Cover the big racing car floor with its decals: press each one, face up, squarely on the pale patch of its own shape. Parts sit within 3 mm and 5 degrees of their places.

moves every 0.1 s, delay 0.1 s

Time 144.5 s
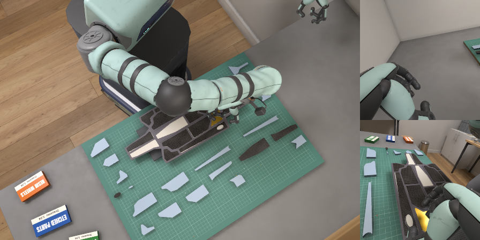C575 R541734318505587450400507501026t513513590i513567591m505537562e500667319 L607718401473586457415500553015t514480590i514441592m506463562e570679501

R532499495499455501500
R533499495499455501500
R533498495499454501500
R533498494499454500500e493501489
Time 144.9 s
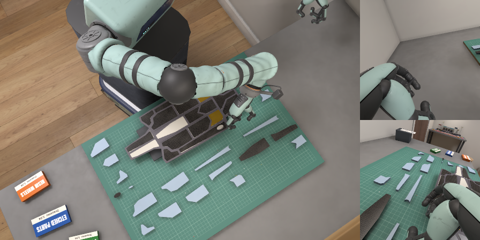C575 R556734316533587463422504438026t513513590i513567591m505537562e500663323 L607718401473586457415500553015t514480590i514441592m506463562e570679501

R533499494499455500500
R534499494498455500500
R534499494498455499500
R534499494499454499500
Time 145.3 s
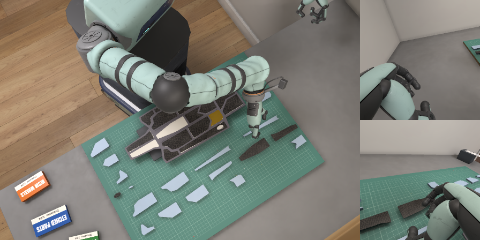C575 R573734314549587490478501403026t513513590i513567591m505537562e495665315 L607718401473586457415500553015t514480590i514441592m506463562e570679501

R534499494499454499500
R532501494499458499500
R527506495499464498500
R519512496500474498500
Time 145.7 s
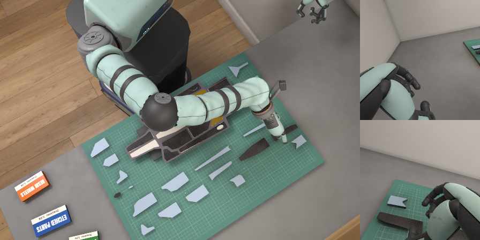C575 R587735313546587518539499408026t513513590i513567591m505537562e490673306 L607718401473586457415500553015t514480590i514441592m506463562e570679501

R511517498501485498500
R504514499501493499500
R500506500
R498500501500499499500
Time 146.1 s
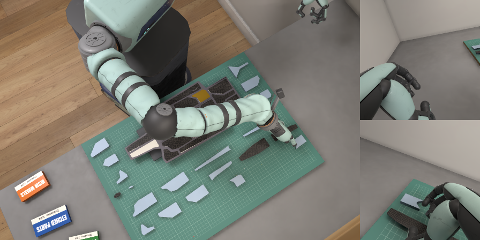C575 R590741313543587525551499414026t513513590i513567591m505537562e490678304 L607718401473586457415500553015t514480590i514441592m506463562e569679501

hold
R499499500
R499504500t501504500i501495500
R499512500
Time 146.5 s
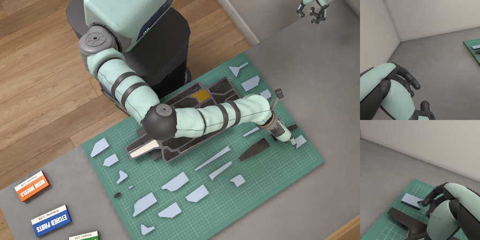C575 R590742313544587525552498414025t513513590i513566591m505537562e490679304 L607718401473586457415500553015t514480590i514441592m506463562e570679501

R498514500i500495500
R498509500t500502500i500496500
R498503500
Rt500502500
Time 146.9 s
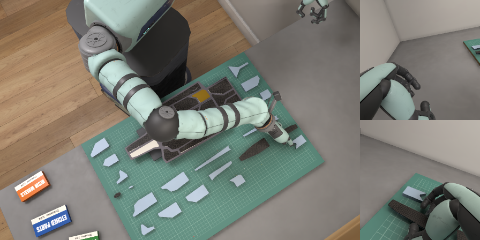C575 R590747313544586525552498414018t514517590i514560591m505537562e491682304 L607718401473586457415500553015t514480590i514441592m506463562e569679501

Rt500501500
Rt500501500i500497500m500500499
Rt500501500i500500501m500500501
Rt501506500i501496500 Lt500506500i500495499
Rt501511500i501495500m500500501 Lt499508501i499493500
Li499494500
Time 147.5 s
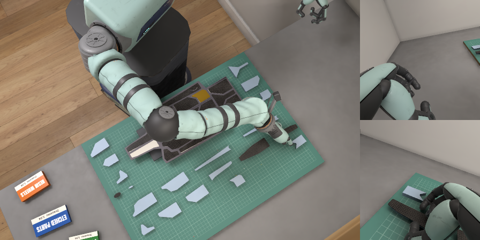C575 R590747313544586525552498414013t514521590i515557592m505537563e491682304 L607718401473586457415500553019t514483590i514439592m506463562e570679501

Rt500501500i500495500
Rt500496499i500499500 Lt500501500
Rt500498498i500497498m500500498
Rt500501499i500497498m500500497
